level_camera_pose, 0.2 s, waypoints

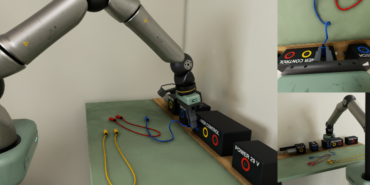R 196 323 868, 23 97 5, -22 0 98, 13. Camera 1160, 0 23 97, 100 0 0
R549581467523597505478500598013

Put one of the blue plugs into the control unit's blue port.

R548581467523597505478500598000
